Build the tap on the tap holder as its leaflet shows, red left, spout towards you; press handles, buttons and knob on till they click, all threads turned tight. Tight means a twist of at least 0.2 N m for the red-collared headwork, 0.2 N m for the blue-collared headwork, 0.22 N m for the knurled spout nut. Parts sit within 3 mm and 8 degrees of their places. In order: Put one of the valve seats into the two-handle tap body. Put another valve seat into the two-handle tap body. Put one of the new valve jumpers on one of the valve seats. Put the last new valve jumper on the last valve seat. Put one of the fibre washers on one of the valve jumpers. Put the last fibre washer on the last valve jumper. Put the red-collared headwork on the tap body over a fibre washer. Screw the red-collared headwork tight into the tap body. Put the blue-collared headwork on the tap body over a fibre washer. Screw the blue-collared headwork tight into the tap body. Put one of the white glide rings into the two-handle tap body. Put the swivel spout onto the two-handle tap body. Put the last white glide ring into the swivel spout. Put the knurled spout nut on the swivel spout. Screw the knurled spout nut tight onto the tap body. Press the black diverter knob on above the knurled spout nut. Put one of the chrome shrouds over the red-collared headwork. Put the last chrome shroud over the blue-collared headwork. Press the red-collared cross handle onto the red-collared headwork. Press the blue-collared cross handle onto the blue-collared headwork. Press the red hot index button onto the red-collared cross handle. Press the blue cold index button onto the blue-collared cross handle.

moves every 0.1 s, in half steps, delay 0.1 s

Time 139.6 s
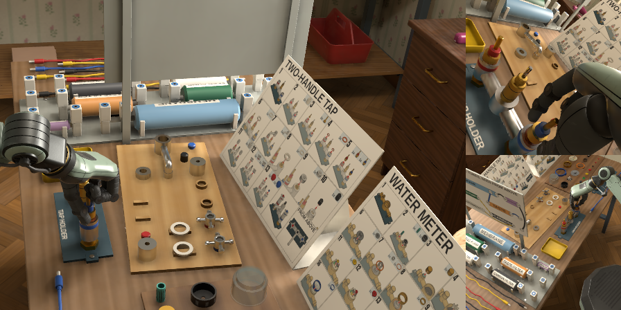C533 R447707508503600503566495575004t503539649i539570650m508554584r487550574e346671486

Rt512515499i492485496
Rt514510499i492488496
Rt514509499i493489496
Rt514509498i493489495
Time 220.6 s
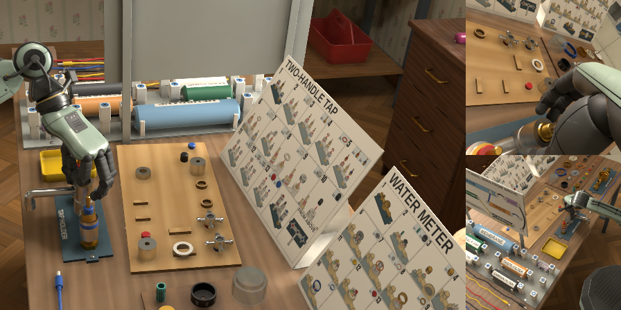C533 R442706526495600494586501448049t519522648i530590650m508590650r487549578e353671489

R498462499r500500501
R500440500
R505430498499496502500
R518440494499484502500
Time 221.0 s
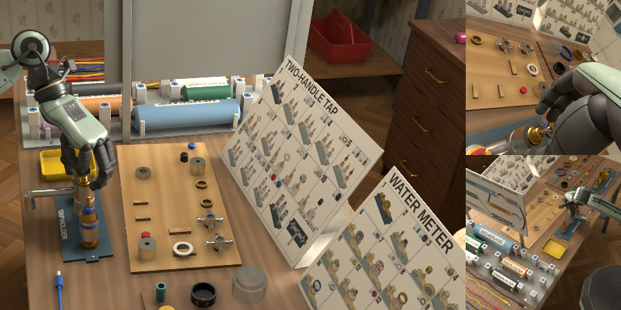C533 R442698526495600495586501448051t519521649i530591650m508591650r487549580e354671490

R531458489500474500500
R539482484502468501500
R544498481502466501500
R544506481501466498500
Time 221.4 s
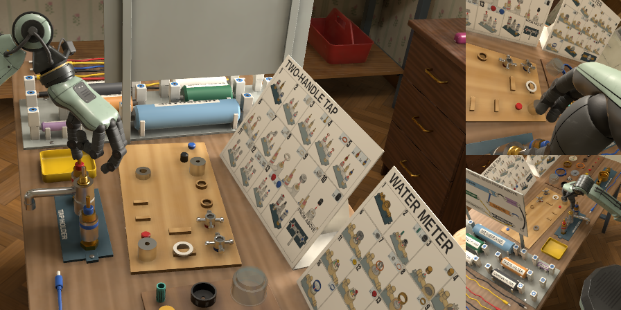C533 R449688523495600494595503468051t519521649i530591650m508591650r487549580e358671492

R541510484503464499500
R538512485503464499500
R538512485503466499500
R538514485503466499500
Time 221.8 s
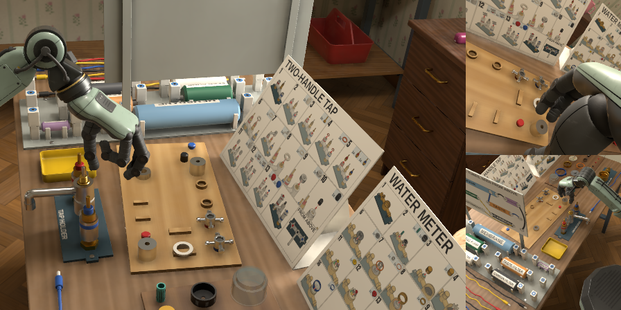C533 R458690520496600494600503492051t519521649i530591650m508591650r487549580e359671491

R537516485503466499500
R534516486503466499500
R533516488503464499500
R533516488503464499500
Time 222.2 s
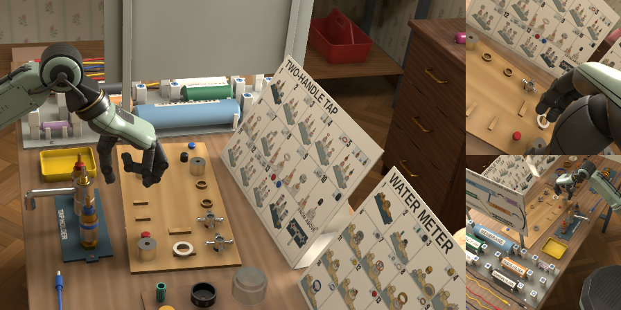C533 R466693517497600495598503519051t519521649i530591650m508591650r487549580e363670490

R534518486503466499500
R534518486503466499500
R533518488503466499500
R531520487503466499500
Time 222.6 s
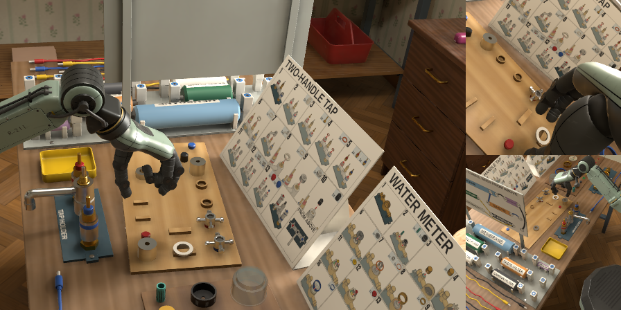C533 R475698514499600496588503548051t519521649i530591650m508591650r487549580e372669488

R531520487502466501500
R534520486500466500500
R534524486501466498500
R531526487503466499500
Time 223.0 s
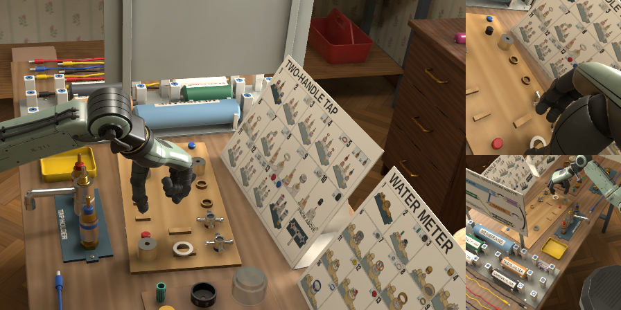C533 R481702511499600497574502567051t519521649i530591650m508591650r487549580e380667487

R531526487502466501500
R531528487502466501500
R531534487503466499500
R531538489503466499500
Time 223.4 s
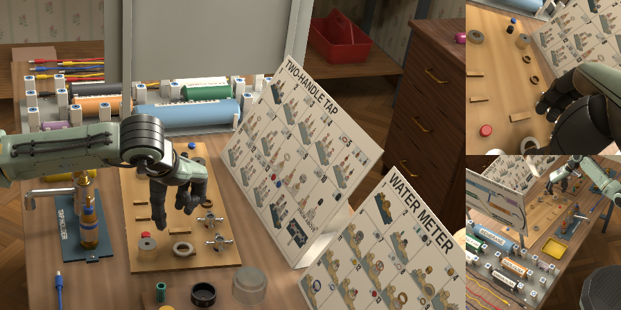C533 R489709508500600499550501587051t519521649i530591650m508591650r487549580e395661484

R523538490502470501500
R513532495502478501500
R505522498501486498500
R503510499
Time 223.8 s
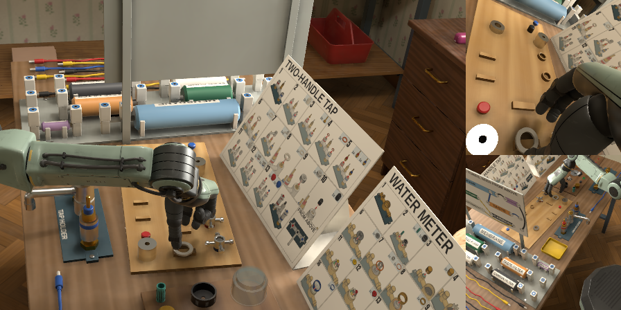C533 R493717507499600500532500595051t519521649i530591650m508591650r487549580e403656482

R500502500500498500500
hold
hold
R500512500
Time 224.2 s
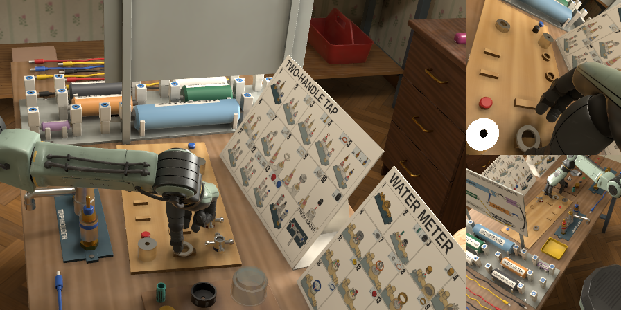C533 R494718507500600500529500596051t519521649i530591650m508591650r487549580e404655482

R499524502
R499528502
R500526500t500503500i500499500m500498500
R500518500t500506500i500496500m500495500
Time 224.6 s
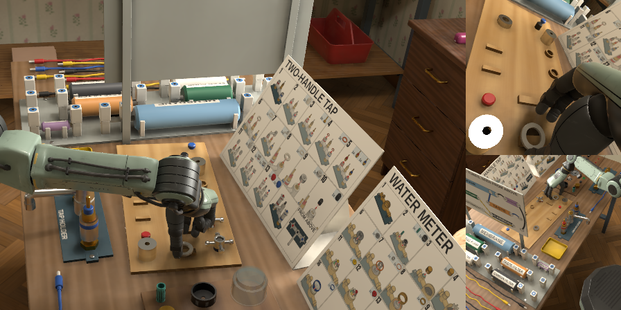C533 R494723507500600500529500596051t519521649i530591650m508591650r487549580e405655482

R501512498t500507499
Rt500506499i500496500m500495500
Rt500505500i500496500m500495500
Rt500503500i500496500m500495500
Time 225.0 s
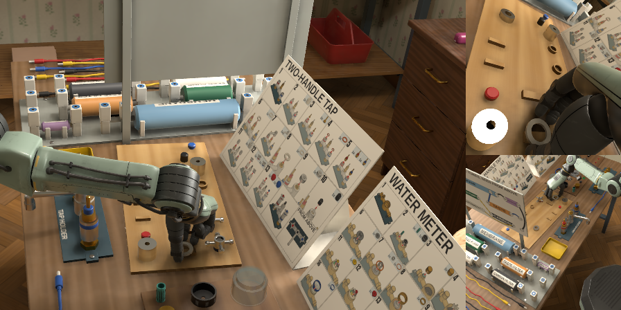C533 R494725507500600500529500596039t519528648i530586650m508585650r487549580e405654482

Rt500503500i500496500m500495500
Rt500504500i500496500m500495500
Rt500499500i500496500m500499500
Rt500503499i500499500m500499499r500500499
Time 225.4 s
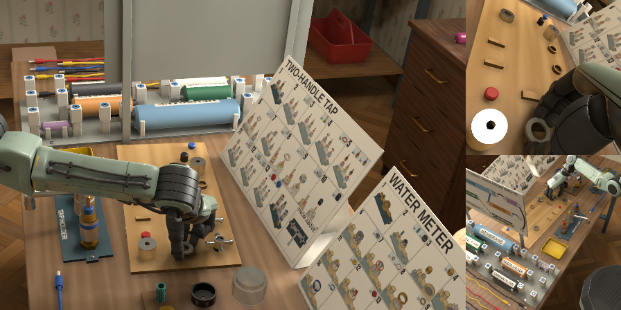C533 R494725507500600500529500596033t519530649i531583650m508581650r487549580e405654482

Rt501507498i500499499m500498498r500500496
hold
Ri500497499m500497499r500500496
R499498502r500500497
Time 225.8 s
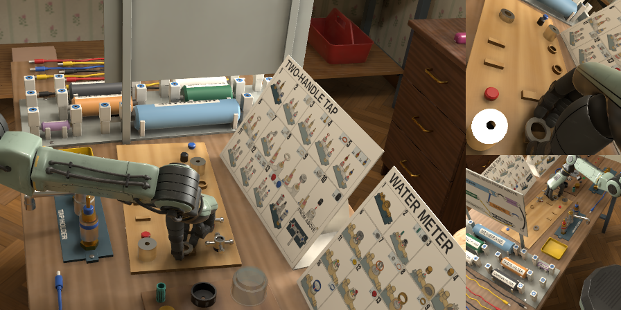C533 R494725507500600500529500596031t520531648i531583650m508580649r487549576e405655482

R499486502m500496500r500500497
R497470501t500506499r500500497
R488454504r500501497
R475442509r500501497
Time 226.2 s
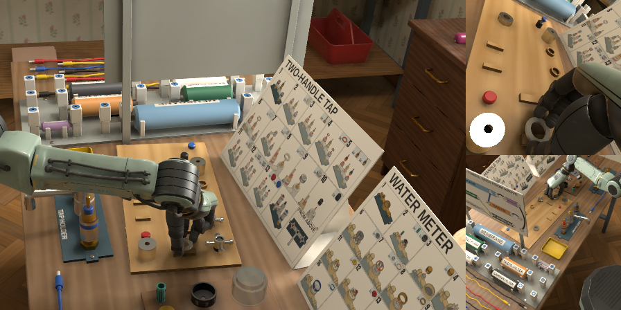C533 R493720507500600500529500596031t520531648i531583650m508580650r487549572e403656482

R459436516500498500500r500501497
R446432521r500501498
R436434524499496502500
R434438525
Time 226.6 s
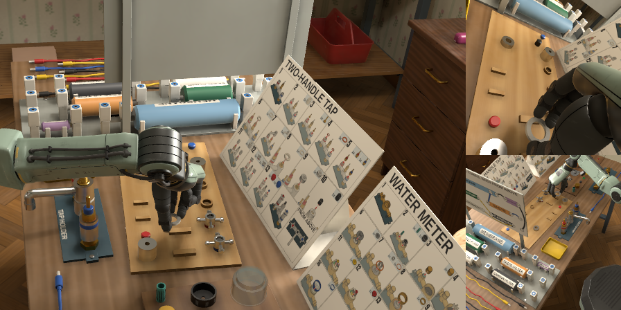C533 R485708510501600500529500596031t519531648i531582650m508580650r487550569e395660484

R430444528501496503500
R426448528
R423452529501498503500
R421456530501496503500
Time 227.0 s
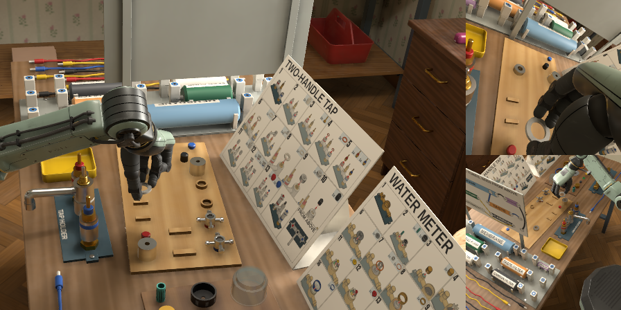C533 R467693516501600500526500596031t519531648i531582650m508580650r487550569e382666486

R418464531
R418476531
R423500529499498502500
R434524525499496502500
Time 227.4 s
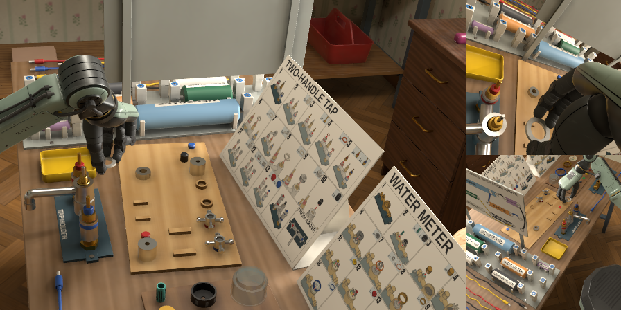C533 R449686523501600500525500597031t519531648i531582650m508580650r487550569e368669488

R459542516
R484548507
R498542499
R501530498
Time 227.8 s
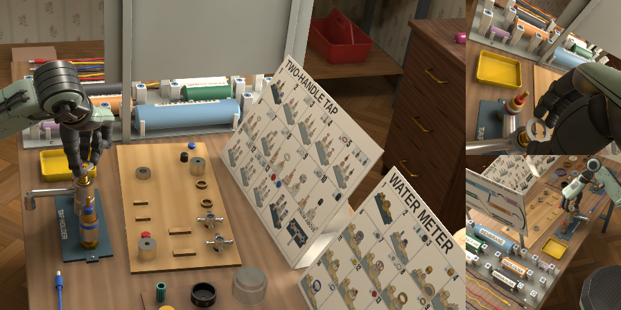C533 R442695526500600499523500597031t519531648i531582650m508580650r487550569e360671487

R500514500
hold
R500500500
hold
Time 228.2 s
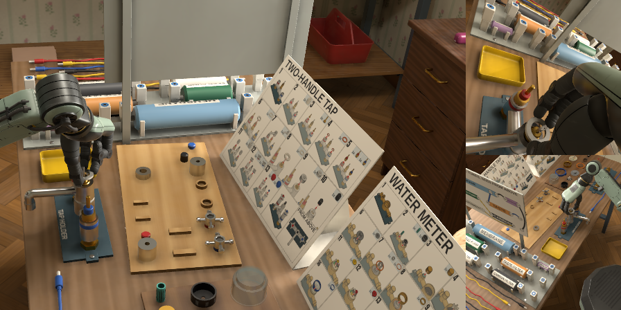C533 R442698526500600500523500597031t519531648i531582650m508580650r487550569e360671487

hold
R500502500
R500504500t502506499m500496498r500501499
R500506500
R500510500
